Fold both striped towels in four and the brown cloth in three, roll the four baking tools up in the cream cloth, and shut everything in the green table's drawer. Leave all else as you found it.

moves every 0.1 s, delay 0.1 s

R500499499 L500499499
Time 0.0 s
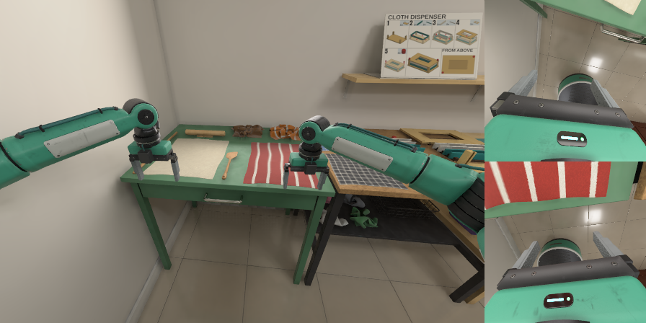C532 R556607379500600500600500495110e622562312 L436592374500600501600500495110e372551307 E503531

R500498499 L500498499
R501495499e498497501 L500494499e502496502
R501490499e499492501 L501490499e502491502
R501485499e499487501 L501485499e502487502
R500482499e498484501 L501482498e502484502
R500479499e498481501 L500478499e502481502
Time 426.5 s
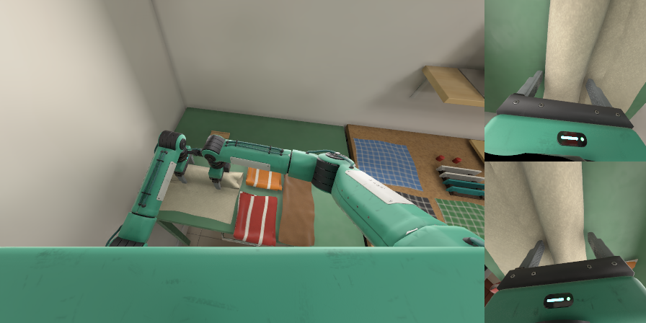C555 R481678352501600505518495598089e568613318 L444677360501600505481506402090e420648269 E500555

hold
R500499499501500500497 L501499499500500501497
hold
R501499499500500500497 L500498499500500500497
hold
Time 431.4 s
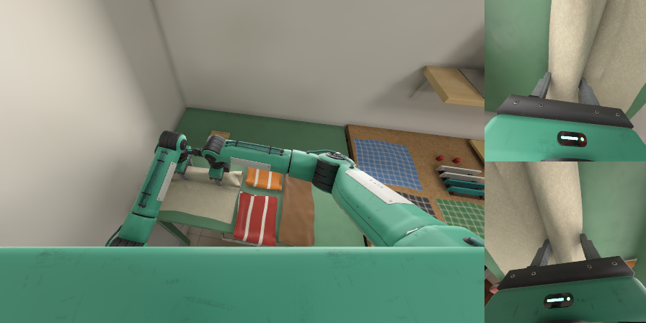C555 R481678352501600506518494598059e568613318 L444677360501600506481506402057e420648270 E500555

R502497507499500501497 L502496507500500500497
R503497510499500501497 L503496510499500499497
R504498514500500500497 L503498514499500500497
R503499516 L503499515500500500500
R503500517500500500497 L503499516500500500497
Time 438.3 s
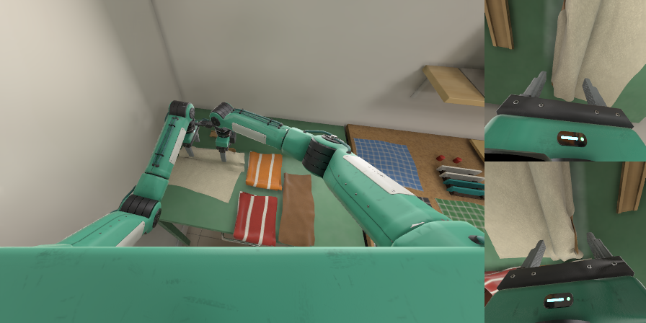C555 R485668380500600499518501598085e560602324 L449667387500600502482502402075e428635296 E500555

R501486502497500501500 L501488501499500500500
R502489501 L501490501
R501492501499500500500 L501492501499500500500
hold
L501498499
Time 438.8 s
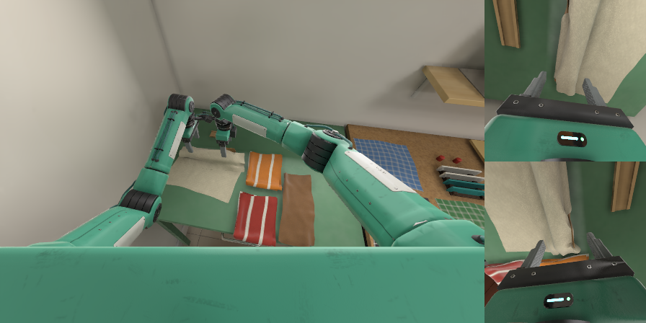C555 R486663381499600495518505598085e560599326 L449662388500600501482501402075e429632299 E500555

R501499498
hold
R501499499500500500460 L501499498500500500460
R501499499500500500460 L500499496500500500460
R502498500500500500460 L499499493501500500460
R503497500500500500460 L499499489501500499460
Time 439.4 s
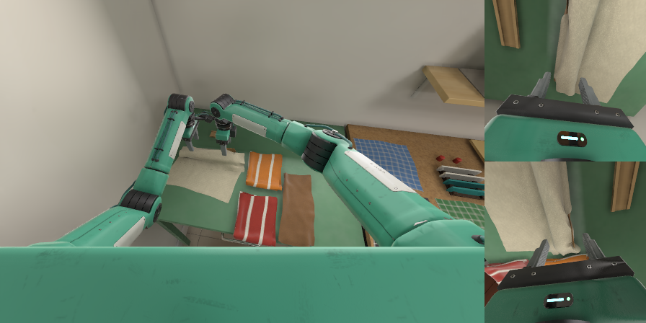C555 R486663381499600495518505598047e560599326 L449662387500600501482501402037e428633298 E500555

R503497501501500501500 L499500486502500498468
R504497501 L498500483502500498500
R505498502501500501500 L498502480502500497500
R506499503502500501500 L499504480502500497500
R506500503502501501500 L499507482503500497500
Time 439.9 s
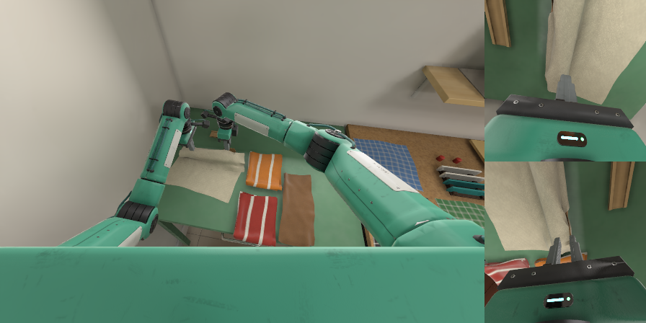C555 R487662382498600496518504598018e562599326 L448663380504600504482504402000e426638291 E500555

R506501503502501501500 L501512486502500497500
R505502502502500501500 L502516490501500498500e503509487
R503503501502500500500 L502519494
R502503500502500500500 L502519496
R501502499 L501517498501500500500
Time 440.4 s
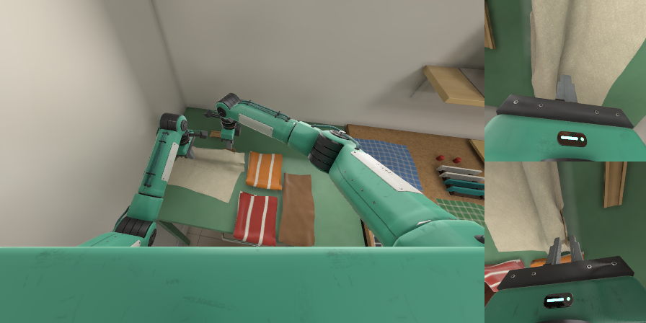C555 R490663384497600499519501598018e564600326 L448670374508599507482508402000e425643282 E500555

R501502499 L500515499
L500511499
R500500499 L501507499
L501503499
hold
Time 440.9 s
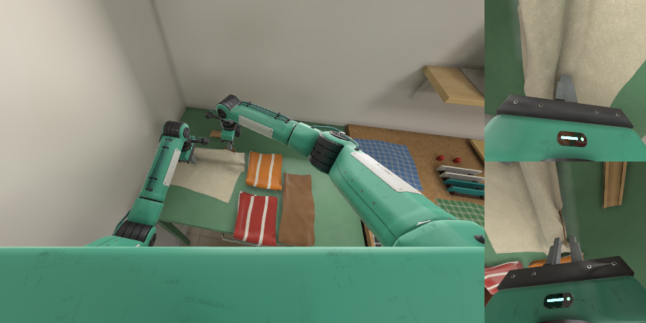C555 R490664384497600501519500598018e565600326 L448678374508599507482509402000e425644280 E500555

L500499499
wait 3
R501499498 L501498499
R502498498
hold
hold
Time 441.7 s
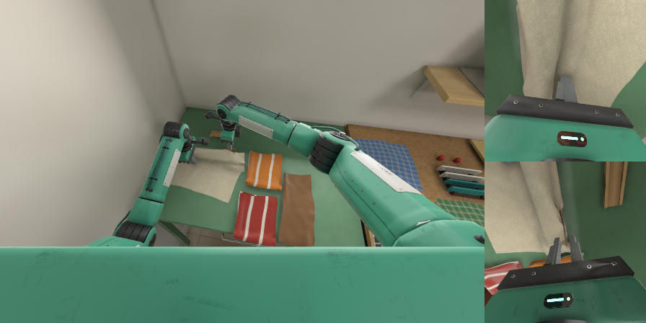C555 R490664384497600501518500598018e565600326 L448678373508599507482509402000e425644280 E500555

hold
L500500500
L500501500500500499500
hold
L501501499
hold
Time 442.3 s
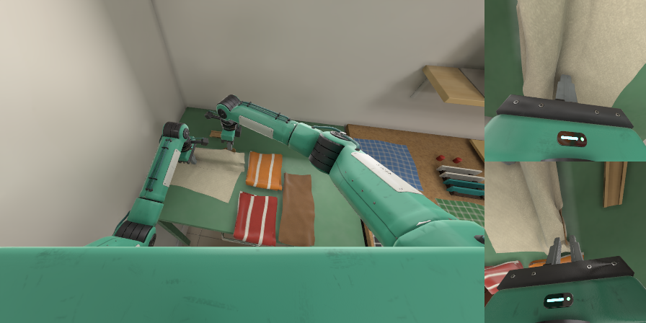C555 R490664384497600500519500598018e565600326 L448678374509599507482509402000e425644280 E500555

hold
L500499499
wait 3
L501500499
hold
L501501499
hold
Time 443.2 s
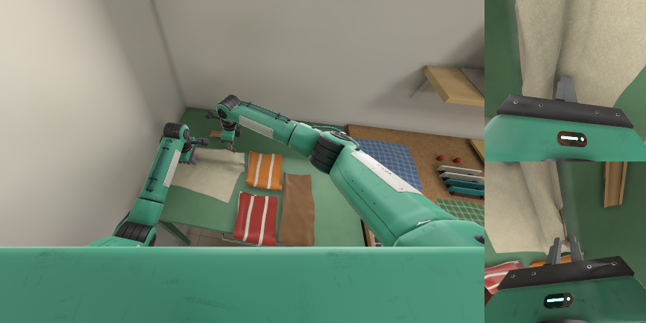C555 R490664384497600501519500598018e565600326 L448679374509599507482509402000e425644280 E500555

L500501499
hold
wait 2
R500500499 L501500500
R500501499
R500502500
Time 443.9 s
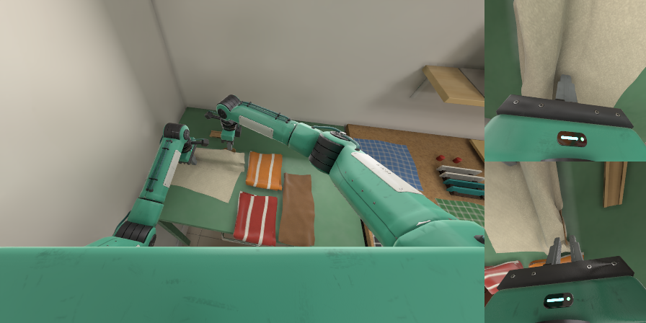C555 R490664384497600501519500598018e565600326 L448680374509599507482509402000e425644280 E500555

R500503500
R500504500
R500505499 L500501499
R500504500
R501504500 L501500499
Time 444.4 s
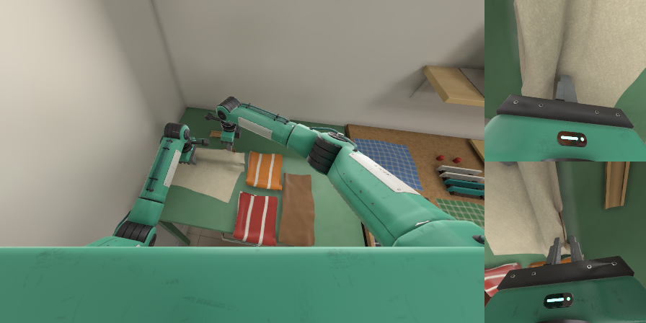C555 R489666384497600500518500598018e564601325 L448680374509599507482509402000e425644280 E500555

R501503500
R500502499
R500500499
hold
hold
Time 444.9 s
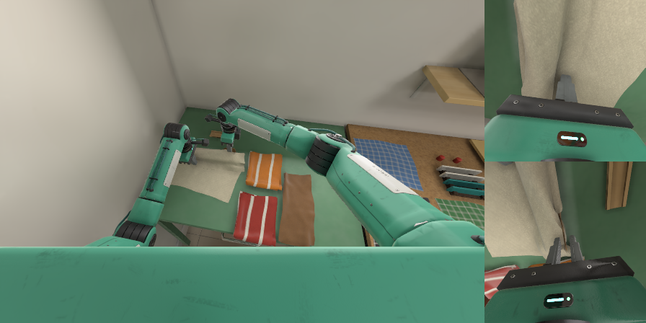C555 R489668385497600500518500598018e563602325 L448680374509599507482509402000e425644280 E500555

R501500499500500501482
hold
hold
hold
R501500500
hold
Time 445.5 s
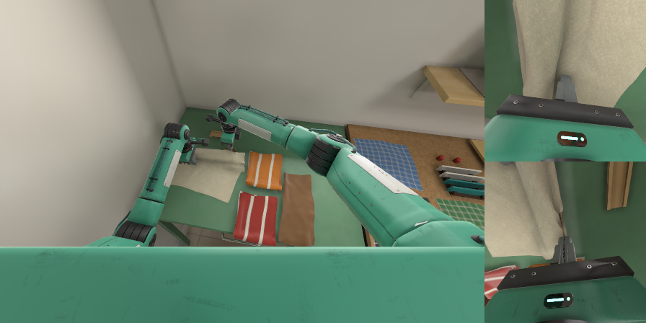C555 R489668385496600500518501598001e563602325 L448680374509599507482509402000e425644280 E500555

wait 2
R501500500501500500500
R502499500
R504499501
R505498502
R505498502
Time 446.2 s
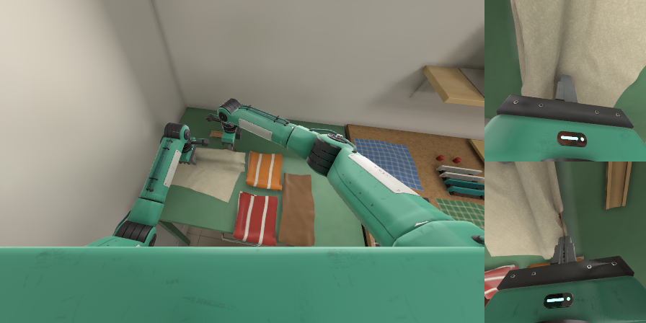C555 R490668385496600501518500598001e564602325 L448680374509599507482509402000e425644280 E500555

R506497501501500499500
R506497500
R506497500
R507498500
R507498501
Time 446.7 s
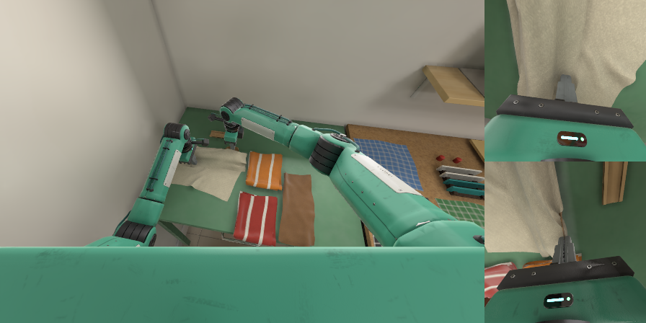C555 R493667386497600501518499598001e566601325 L448680374509599507482509402000e425644280 E500555

R507497501
R507497500
R508497500
R507498500
R507498500
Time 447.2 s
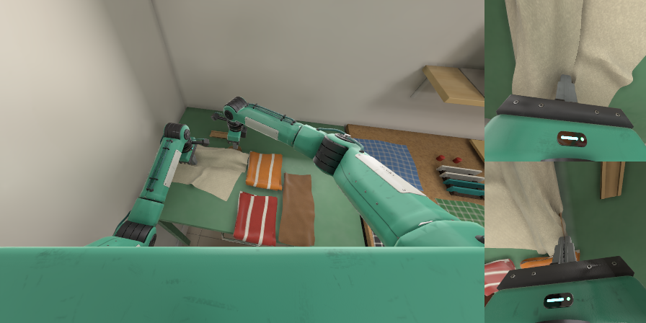C555 R496667386497600501518500598001e568602325 L449680374509599508482509402000e425644280 E500555

R507498499
R506498499
R504498499
R503498499 L499501499
hold
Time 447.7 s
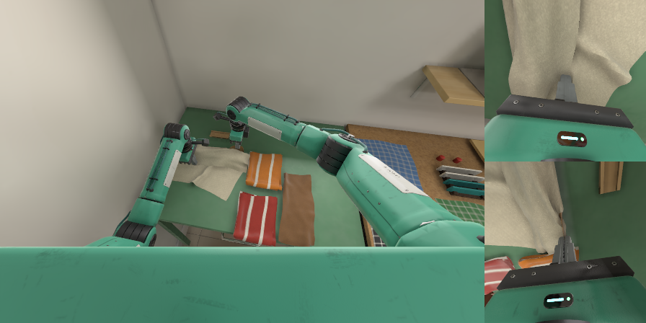C555 R498667386497600501518499598001e571602325 L449680374509599508482509402000e425644280 E500555

hold
L500500499
hold
R501499499
hold
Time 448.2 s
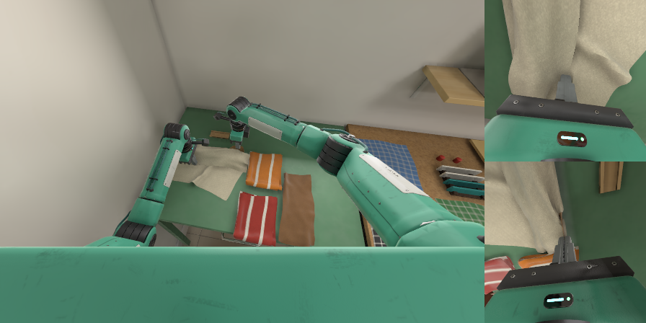C555 R498667386497600501518500598001e571602325 L449680374509599507482509402000e425644280 E500555

hold
hold
hold
hold
hold
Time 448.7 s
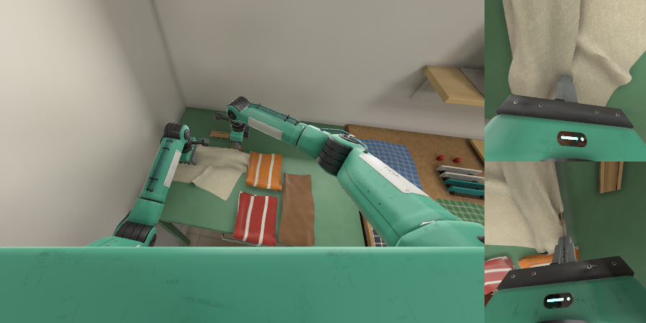C555 R498667386497600501518499598001e571602325 L449680374509599507482509402000e425644280 E500555

hold
hold
hold
hold
hold
hold
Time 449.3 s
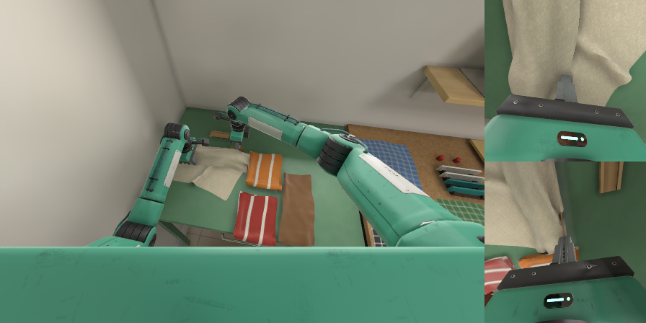C555 R498667386497600501518499598001e571602325 L449680374509599507482509402000e425644280 E500555

hold
hold
hold
hold
hold
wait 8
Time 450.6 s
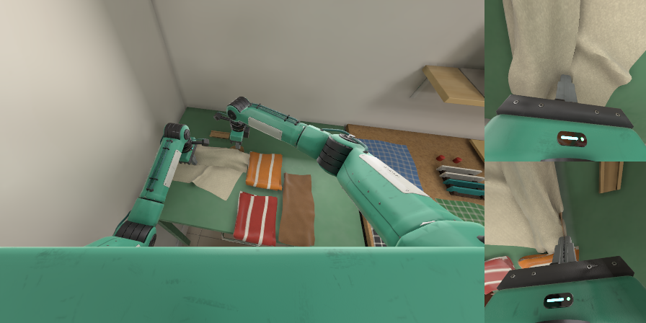C555 R498667386497600501518499598001e571602325 L449680374509599507482509402000e425644280 E500555

hold
hold
hold
hold
hold
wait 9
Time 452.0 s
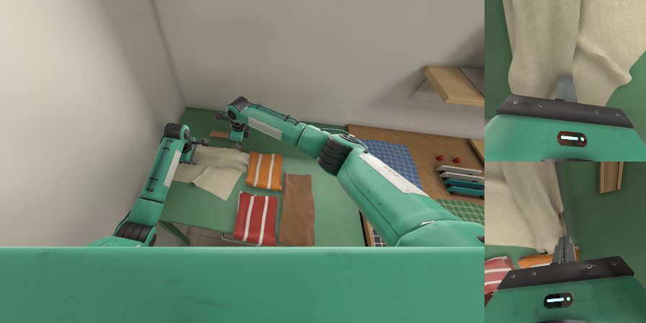C555 R498667386497600501518499598001e571602325 L449680374509599507482509402000e425644280 E500555

hold
hold
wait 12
L500502499
L500504499
L500505499
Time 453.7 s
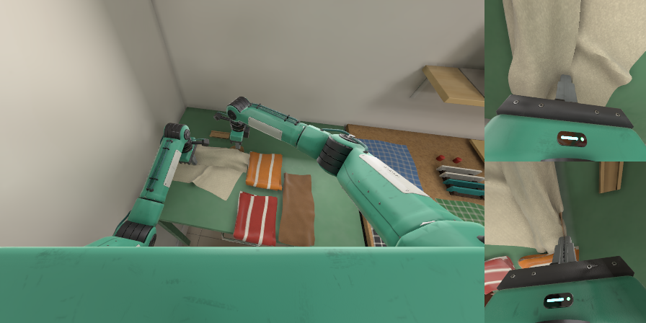C555 R498667386497600501518499598001e571602325 L449680374509599508482509402000e425644280 E500555

L500506499
hold
L500507499
hold
hold
hold
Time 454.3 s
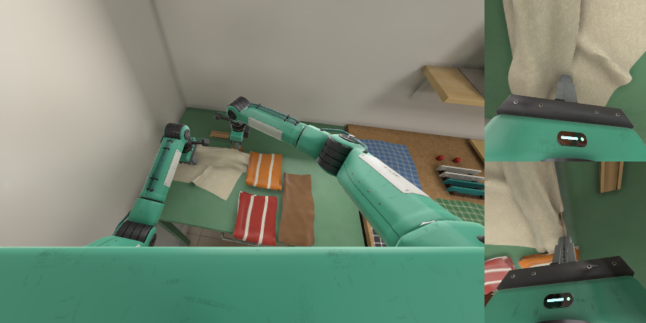C555 R498667387497600501518499598001e571602325 L448680375509599508482509402000e425644281 E500555

hold
hold
R501499500
R503499500
R505498501
R506498501e504496501
